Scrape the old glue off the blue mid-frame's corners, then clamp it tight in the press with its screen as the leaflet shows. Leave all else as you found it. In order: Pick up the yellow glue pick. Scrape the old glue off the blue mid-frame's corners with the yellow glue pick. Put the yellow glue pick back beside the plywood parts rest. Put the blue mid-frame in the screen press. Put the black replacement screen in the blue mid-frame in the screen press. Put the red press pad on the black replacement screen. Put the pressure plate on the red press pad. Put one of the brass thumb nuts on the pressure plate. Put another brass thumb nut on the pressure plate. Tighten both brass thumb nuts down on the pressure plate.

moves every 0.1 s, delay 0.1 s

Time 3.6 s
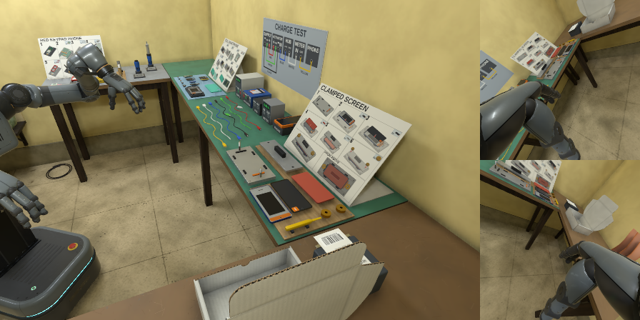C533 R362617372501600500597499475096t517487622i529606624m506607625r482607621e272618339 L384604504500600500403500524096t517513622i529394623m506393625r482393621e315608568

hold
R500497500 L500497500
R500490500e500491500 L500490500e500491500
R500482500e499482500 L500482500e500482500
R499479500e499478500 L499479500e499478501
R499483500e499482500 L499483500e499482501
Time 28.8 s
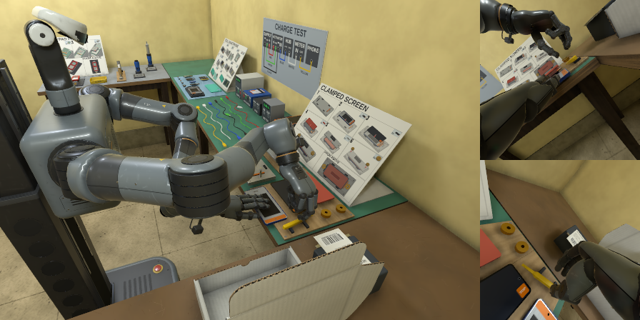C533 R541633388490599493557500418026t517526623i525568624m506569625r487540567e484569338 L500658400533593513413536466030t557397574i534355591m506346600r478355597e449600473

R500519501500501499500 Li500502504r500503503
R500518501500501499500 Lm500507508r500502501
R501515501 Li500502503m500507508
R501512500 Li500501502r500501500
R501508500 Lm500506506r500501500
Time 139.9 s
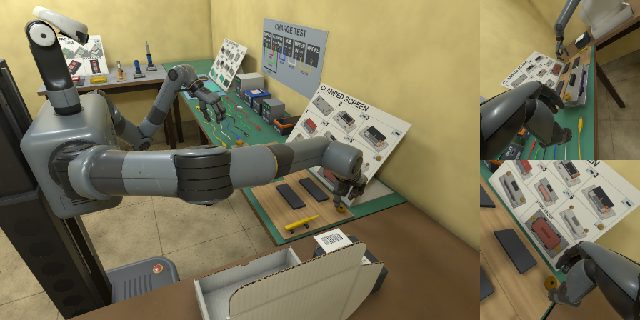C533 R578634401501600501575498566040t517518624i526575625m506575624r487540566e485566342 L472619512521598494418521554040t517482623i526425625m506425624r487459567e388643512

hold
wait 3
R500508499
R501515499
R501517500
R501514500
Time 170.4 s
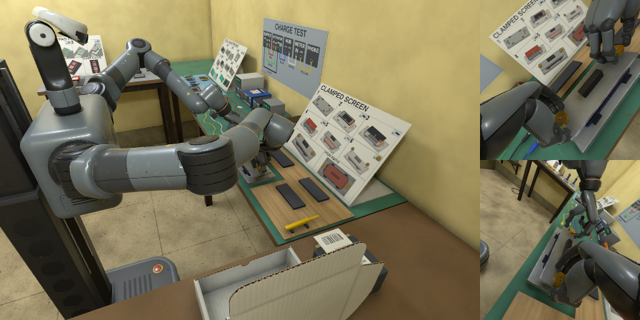C533 R519636444502600499474502597038t517519623i526574625m506574625r487540566e486565348 L499635492498600500400498491039t517481623i526426625m506426625r487460567e400557532

R501499499500445501500 L502500499500445500500
R501499500499444501500 L501500500501444500500e544495474
R502500500498444501500 L500500500501445501500
R502500500498444501500e494507562 L501500499500445501500e542500468
R501500500498450500500 L500500499500449501500
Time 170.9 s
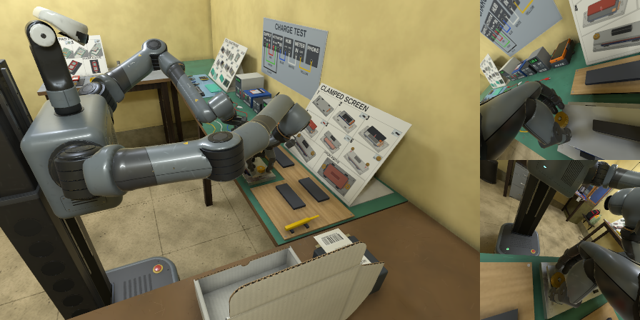C533 R519636444501600500402501521038t517519623i526574625m506574625r487540566e490577373 L500635492500600499462499408039t517481623i526426625m506426625r487460567e418556522

R501499500498470499500 L499499498501469501500
R501499500498489499500
hold
hold
hold
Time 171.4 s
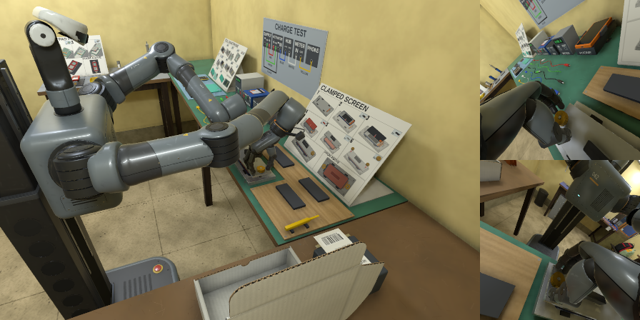C533 R520636444501600499401501483038t517519623i526574625m506574625r487540566e487578387 L499635491500600500499500400039t517481623i526426625m506426625r487460567e428557515

hold
R500500499 L500500500
R500500499
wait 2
Rm500499500 Lm500501500
R500500501501500501500t500504500i500495500m500495500 L500500500500499500500t500496501i500505500m500505500
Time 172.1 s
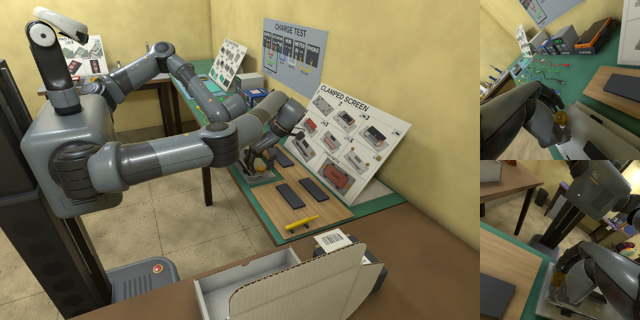C533 R520636444501600499401501483038t517519623i526574625m506574625r487540566e487578387 L500635491500600500498500400039t517481623i526426625m506426625r487460567e428557515

R499500501502501501500 L499500501m500505500
R499500500501500501500t500504500i500495500m500495500 Lt500496500i500505500m500506500
Rt500503500i500495500m500495500 L500500500500499500500t500495500i500505500m500506500
Rt500500501i500495500m500495500 Lt500495500i500504500m500506500
R500500500t500499500i500495500m500495500 L500500500500501500500t500496500i500505500m500501500
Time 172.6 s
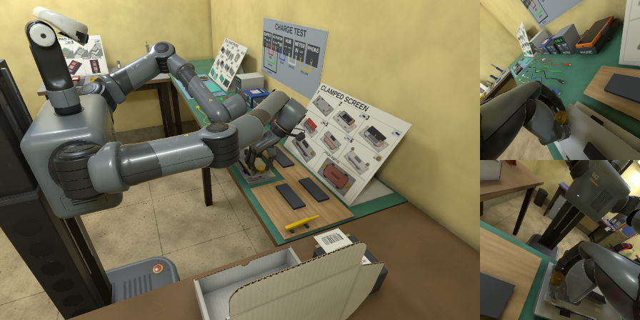C533 R520636444500600500401500483028t516523623i525567625m506567625r487540566e488578387 L499635492500600500500500400026t517475624i525433625m506433625r487460567e428557515

R500500500i500495500m500495500 Lt500495500i500499500m500500499
R500500500500504500500i500499500m500495500 L500500499500504500500t500493498i500503499m500505498r500500499
R500500500500523500500m500497500 L500500500500522500500t502479493i499510497m500513495r500500497
R500500500500543499500t502516497i499492498m500494497r500500499e509493457 L500500501499543500500t502473490i499515495m500517494e471494523
R499500499500554499500t503530491i499485495m500487493r500500497 L499499500500553499500t503472489i499514495m500516493r500500497
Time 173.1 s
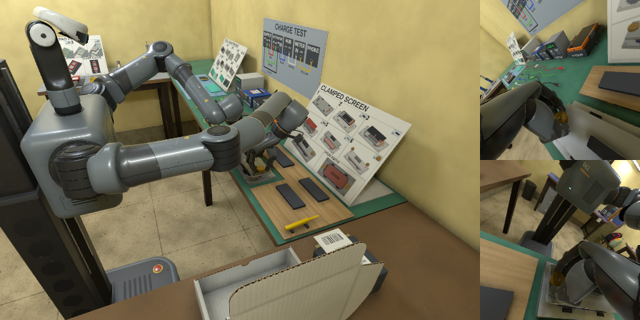C533 R520636444500600500400500506025t516522623i525564625m506563625r487540566e488578384 L500635492499600500477500403020t517472623i525435624m506435625r487460565e426557517

R498500499500556500500t505539484i498480492m500481490e503488440 L498499500500555499500t503468487i499515495m500517493r500500497
R498500500500556500500r500500497 L499499501500556499500t504465485i499516495m500518492r500500497
R498500500500556500500t506538484i498481492m500480490r500500497e492479447 L499499501500556499500t504464483i499517494m500519491r500500497e457503522
R498500500500554500500r500500497 L499499502500554499500r500500497
R498501500500552500500r500500497e485469466 L499499502500551500500e475496507
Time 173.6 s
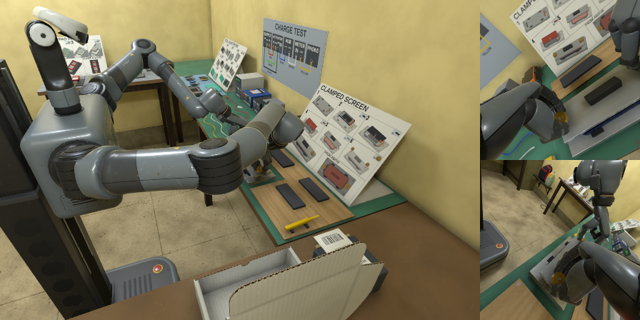C533 R520636444501600499453501588020t515526623i525561624m506562625r487540562e489571355 L499636491499600500405499469019t517471623i525436624m506435625r487460560e405557530

R498501499500545499500 L500499503499543500500r500499497
R499501499500536499500r500501497 L500498503499534499500e494490498
R499502499500530500500e489469501 L501498503500529499500
R500502498500529499500 L502499503500528499500t503465484r500499499e504501499
R500502498500529499500r500501499e491477505 L502498503500527500500e504515505
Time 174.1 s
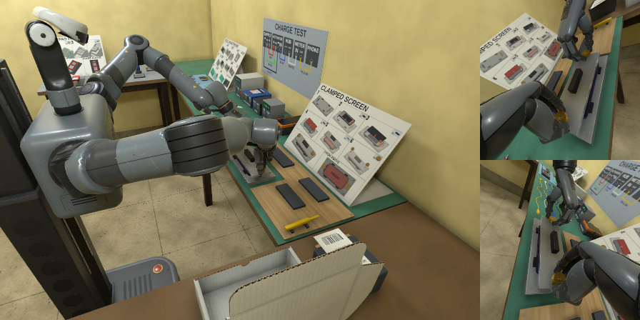C533 R519635445500600500516500599020t515526623i525561624m506563625r487541558e482555346 L499636491499600500406500533019t518471623i525436624m506435624r487459557e398553531

R500501499500528500500e498497496 L502498503500527500500e505523507
R500501499500528500500e503512492 L502499503500527500500e507526507
R500501499500529499500t508537484r500501499 L502498503500528500500e510528505
R500500499500536499500 L502498503500536500500
R500500500500546499500 L502499503500545500500
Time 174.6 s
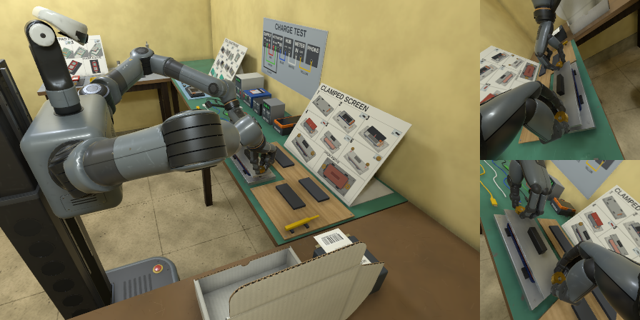C533 R519635445500600500568500574019t516526623i525562624m506563625r486542557e481552346 L498636492499600500439500579019t518471623i525436624m506435625r487458557e401565534

R500500500501553499500 L503499502500552500500
R500499500500555499500e507497541 L503498502500555500500e546519477
R500499500500555499500 L503499501500556500500
R500499501499555499500e502499551 L503499500500556500500e546510466
R500498501499556499500 L503499500500555500500e543503462
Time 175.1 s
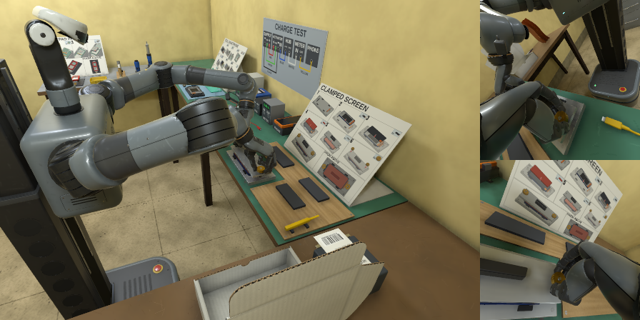C533 R520636445500600501599500486019t517526623i525562624m506562625r486543556e485553362 L499636492500600500531500595019t518471623i525436624m506435625r487458557e421576526

R500498501499555499500 L503499499500555500500
R499498501499539500500 L503498499500539500500
R499498501499517500500 L502498498501517500500
hold
L501498498500501500500
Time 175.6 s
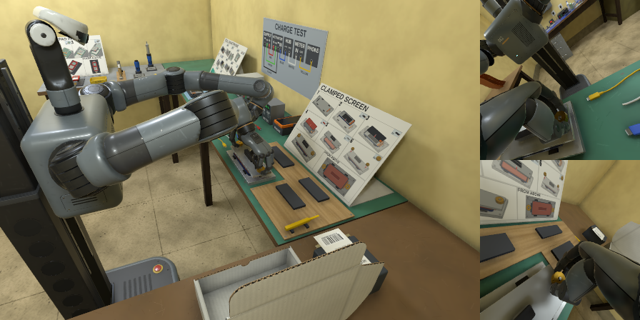C533 R520636445500600500569500428019t517527623i525562624m506562625r486543556e485557380 L499636493500600499583501556019t518470623i525435624m506435625r487458557e436578512

R499498501500500500500
hold
Rt504533488i498482493m500481491 Lt501469488i499517494m500518492r500499500
Rt501516496i499492498m500491497 Lt500485496i499508498m500509497
Rt500499500i500501500m500499500 Lt500501500i500499500m500500501r500501500
Rm500501500 Lm500499500r500501500
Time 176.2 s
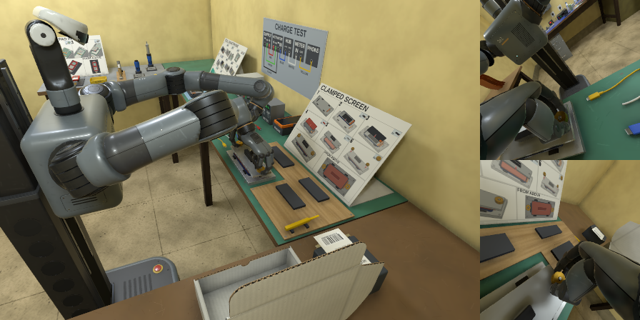C533 R520636445500600500569500427020t517526623i525562625m506563625r486543556e485557380 L499635493499600499583501556020t517471623i525435624m506435625r486457557e436578512

Rt500499499i500501499m500501499 L502499499500499499500t500501500i500498500m500499500
R499499501500484500500t500499500i500501500m500501499 L501499499500483500500t500501500i500499500m500498499e492496508
R500500501501462500500t500497500i500503500m500503499e500489470 L500500499500461500500t500503500i500497500m500497499
R499500500501448500500t500492500i501510500m500510499r500498504 L499499500500448500500t499509500i501492500m500492499r500501504
R499500499500445500500t500494500i501509500m500511499r500499505 L499499500499445500500t499507500i501492499m500494499r500501505e460491535
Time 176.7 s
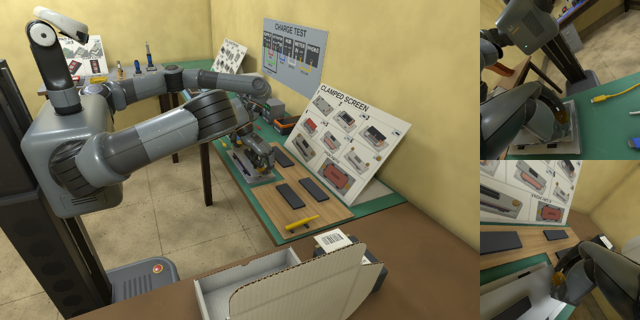C533 R520636446500600500585500448026t517523623i525566625m506566625r486543556e485554375 L500635492500600500566500575026t518474623i526431625m506431625r487458557e432577516

R499501499500445501500t500498501i501506500m500506500r500499505 L499499500499444500500i500495500m500497500r500500507
R499502500500445501500i500501500m500501500r500499506e495502452 L499499499499444500500i500501500r500500506e454484528
R499502499500445501500r500499505 L499499499499444500500r500501505
R499501499500446501500t500501500m500499500e492500466 L499499500499445500500e458478515
R499501498501453501500r500500502 L499499499499453499500
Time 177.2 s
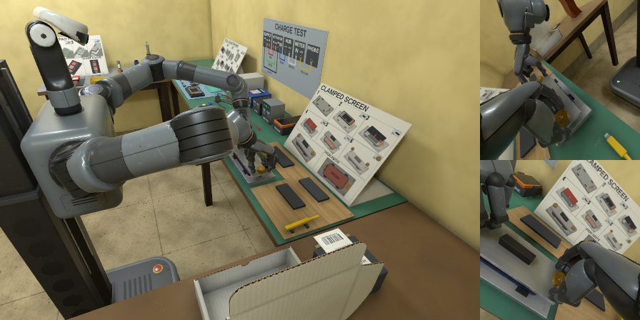C533 R519636446500600499589500546039t517519624i526574625m506575624r487540565e483554351 L499635492499600501470499595039t517480623i526425625m506425625r487459565e410570532

R500501498501463501500e493489493 L500499499498464499500e478477502
R501502498500470501500 L500500499499470499500
R500502499500472501500 L500500500500472500500
R499502500500472501500 L499500499499472500500
R498501500499471501500e509525495 L500500499499471499500e494488498
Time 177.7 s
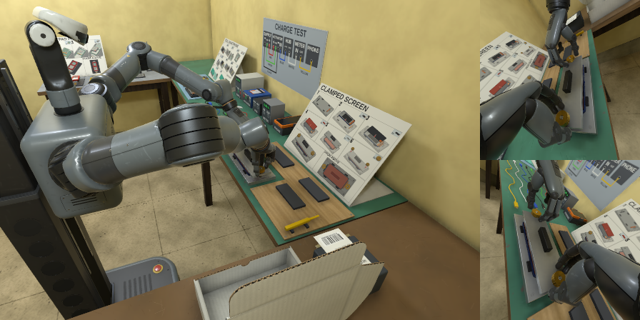C533 R519636445500600501540499592038t517520624i526574625m506574624r487540567e480550346 L499635492499600500416499554038t517481623i526426625m506426625r487460567e399559533

R498501500499470501500e513539491 L500500498500471500500
R499501499500469501500e513542496 L500500498500471500500
R500500499500463501500e513541506 L501501499500465500500
R500499499500456501500 L501500500500457500500
R500499500501451501500 L501499499500451499500
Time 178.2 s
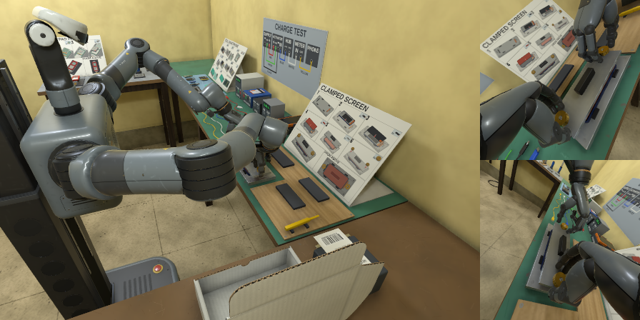C533 R519636444501600500484500599038t517520624i526574625m506574624r487540567e486568345 L499636492499600500400499501038t517481623i526426625m506426625r487460567e399557532

R501499500501447501500 L501500499500447499500e533497485
R502500499500444500500e509515557 L501500499500445500500
R502500500500444500500 L502499500500444501500
R502499501499444500500e497502563 L501500500500444501500e544500470
R502500500499444499500 L500500499500444501500
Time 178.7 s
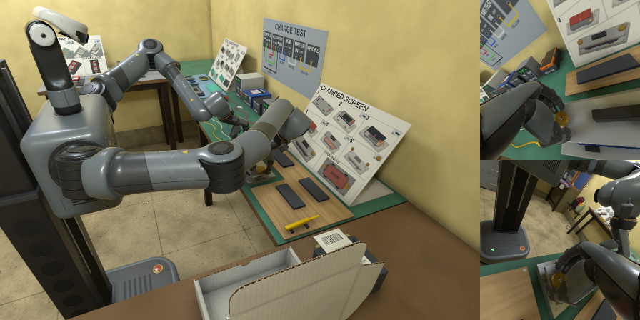C533 R519636444500600502409499542038t517520624i526574625m506574624r487540567e491579368 L500635492501600499443499418038t517481623i526426625m506426625r487460567e416556524

R502498500499457499500 L499499499501457501500
R501499500498479499500 L499500498501479502500
L500500498500494501500
R500499500
L499500500
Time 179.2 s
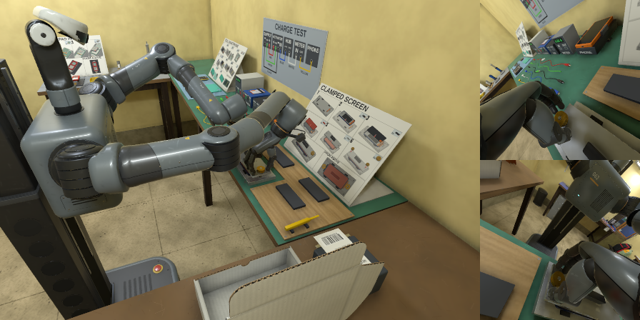C533 R520636444499600501401500483038t517520624i526574625m506574624r487540567e488580387 L500635491500600500500500400038t517481623i526426625m506426625r487460567e428558515

hold
hold
hold
R500500499t500505500i500495500m500495500 Lt500496500i500505500m500505500
L499500500501501500500
R500500499t500505500i500495500m500495500 Lt500496500i500505500m500505500
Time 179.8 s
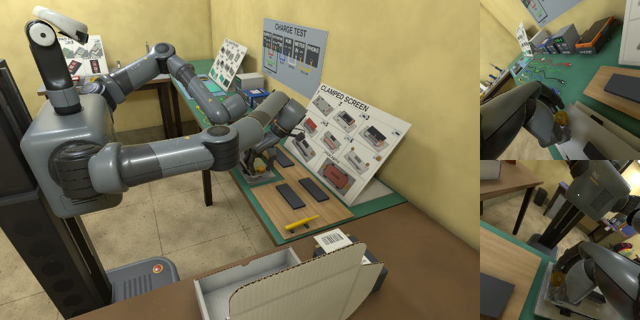C533 R520636444500600500401500484036t517520624i526573625m506573624r487540567e488580387 L499635491500600500500500400037t517480623i526427625m506427625r487460567e428558515

R500500499500499500500t500505500i500495500m500495500 L500500500500499500500t500496500i500505500m500505500
Rt500499500i500495500m500495500 L500499500500499500500i500505500m500505500
R499500500500500500500t500499500i500495500m500495500 L500500500500501500500t500497500i500505500m500502500
Ri500495500m500495500 Lt500497501i500501500m500500499
R499499500500504500500i500499500m500495500 L500500499500504500500t500496500
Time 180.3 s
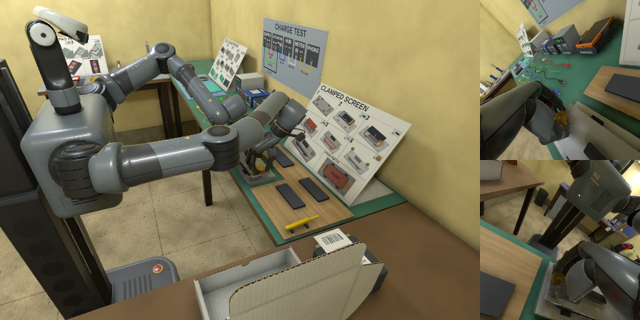C533 R520636444500600500401500483026t517523624i525565625m506565624r487540567e488580386 L499635492500600500499500400025t517474623i525434625m506433625r487460567e428558515

R500500500500523500500i500501500m500495500e504495481 L500500499500522500500t500494499i500505499m500505499e487494509
R499500500500543500500t501517496i499493498m500494497r500500499 L499500500500543500500t502481493i499514496m500513496r500499498
R499499499500553499500t503531490i499485495m500488494r500500497 L498499500500553500500t503468486i498520493m500518493r500500497
R498499499500556500500t505541483i498480492m500482490e503490440 L498499500500556500500t504464483i498520492m500518491e458500529
R498499500500557500500r500500497 L498499501500556500500t503464484i498521492m500519492r500500497
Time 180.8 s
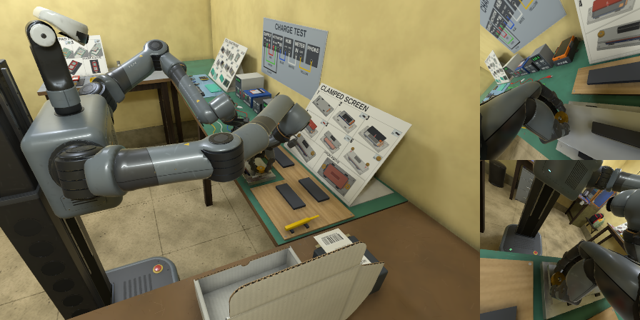C533 R519636444501600500403501525022t516524624i525562624m506562625r487540566e490578372 L499636492500600500458500409020t518472623i525436625m506435624r487459565e418556523

R498499500500556500500i498481492m500480490r500500497e492482446 L498499501500555500500m500519492r500500497
R498499500500554500500t507539483i498482493r500500497 L498499502500554500500r500500497e464502515
R499500499500552499500r500500497 L498499502499552500500r500500497e474495507
R499501499500545499500 L499499503499544499500
R499501499500537499500r500501497e488468490 L499499503499536499500r500499497e495490498
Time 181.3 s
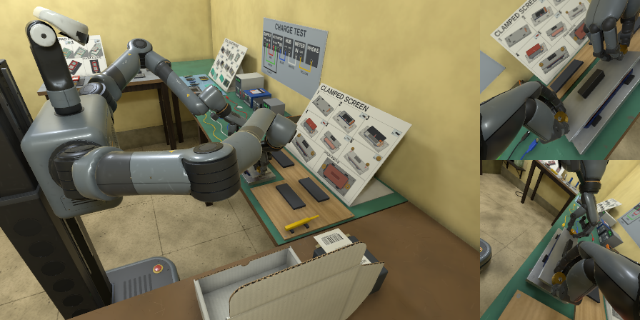C533 R519636445500600499470501595019t514526623i525561624m506563625r487540561e486567347 L499636491499600501401499488018t518471623i525437624m506435624r487460561e400556532

R500501498500533499500 L500499504500532500500
R500501498500532499500 L501499504500530500500e503504501
R500501498499532499500t508538484i498481493r500501499e492478504 L501499503500530500500r500499499e504520506
R501501499499532500500 L501499503500530500500e506528508
R500501499500532499500 L501499503500531500500e509531507
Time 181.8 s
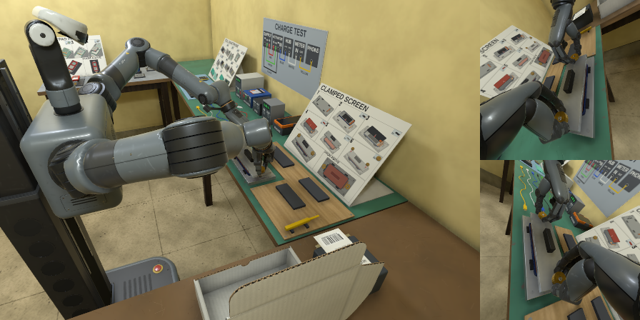C533 R519636445500600500540500592019t515527623i525562625m506564625r487541558e481553345 L498636491499600500417499555018t518471623i525437625m506435624r487459557e399557532

R500500499500537499500 L502499504500537500500
R501500499500546499500i498479491r500501499 L502499503500545500500
R501500500500552499500e507499529 L502499503500551500500
R501499500499555499500 L503499502500555500500
R500499499499556499500 L503499502500556500500
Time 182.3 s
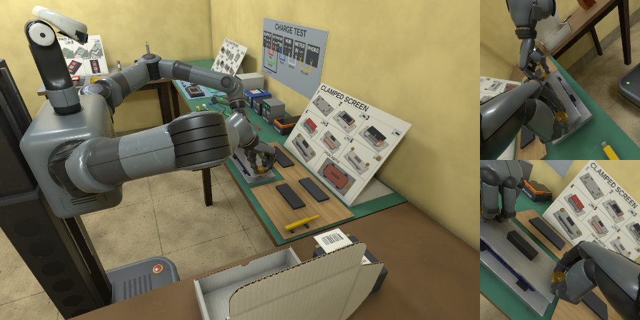C533 R519636445499600501592500540019t517527623i525562625m506563625r486543556e483554351 L498636492500600501476499597018t518471623i525437625m506435624r487458557e411571532

R500499499499556499500e503499550 L503499501500556500500e546511467
R500498499499555499500 L503499500500555500500e545501462
R500498500499555499500 L503499500500556500500
R499498500499543499500 L503499499501544500500
R498498500499522500500 L502499498501522500500
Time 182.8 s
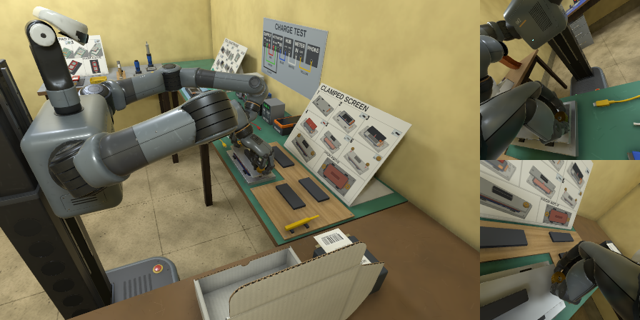C533 R520636445500600501582501442019t516527623i525562625m506563625r486543556e485555376 L499636493500600499571500570018t518471623i525436625m506435625r487458557e433577516

hold
hold
Rt505529490i499484494m500483492 Lt501473490i499516495m500515494r500499500
Rt502510498i500495499m500494498 Lt500490497i500506498m500505498r500499500
Rt500499500i500501500m500501500 Lt500501500i500499500m500499500r500501500
R499498500t500499500i500501500m500501500 Lt500501500i500499500m500499500r500501500
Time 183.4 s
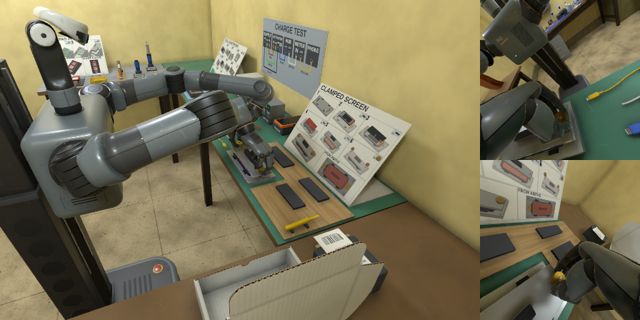C533 R520636445500600500569500428021t516526624i525563625m506564625r486543556e485557380 L499636493500600500583500555020t518471623i525435625m506434625r486457557e436578512

Rt500499500i500501500m500501500 Lt500502500i500499500m500499500
R499499499500501500500t500498499i500501499m500501499 L501499499t499502500i500499500m500498500
Rt500496499i501505499m500505499r500499502 Lt499505500i500495500m500495500r500500501
R500499500500496500500t501492499i501511499m500509499r500499505 L500499499500496500500t499508500i501491499m500492499r500501505
R500499500500478500500t501495501i501510500m500507500r500499505e499491485 L500500500500478500500t499506500m500495499e490497512
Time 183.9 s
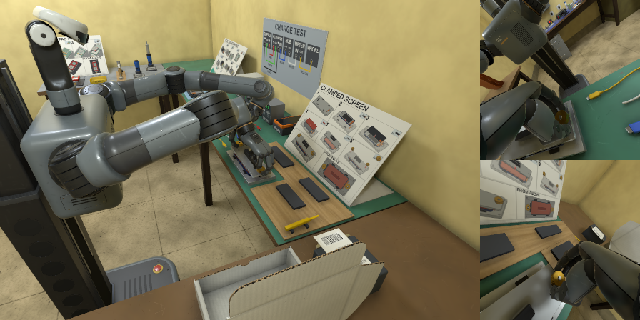C533 R520636445500600500569500428030t516522623i525568624m506569625r487542557e485557380 L499635492500600500583500556029t518476623i526430625m506429625r487458557e436578512

R500500500500460500500t501498501i500505501r500499505 L499500501500460500500i500497500m500498500r500501506
R499500500500451500500r500499505 L498499501500450500500r500501505e469493532
R499500500500448500500t500501500i500498500r500499504 L498499500499448500500
R499500500500448501500r500499503e497499453 L499499500499448500500r500500502e459489531
R499501499500448501500 L499500500499448500500r500500501
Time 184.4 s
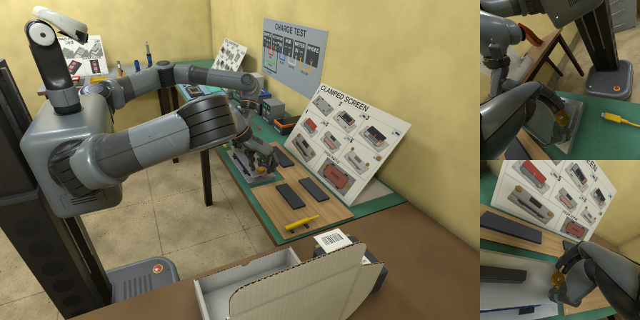C533 R520636445500600500599500488039t517519624i526575625m506574625r487541565e485553364 L499635492500600501530499595038t517481623i526425625m506426625r487460565e424575524

R499501499501448501500e493503458 L499499500499448499500e456482522
R499501499501449501500 L499499500499449499500r500500501
R499500499501455501500 L499499500499455499500
R500501498500462501500e493490492 L499500500499461499500e476479504
R500501499500467501500 L499500499499467499500
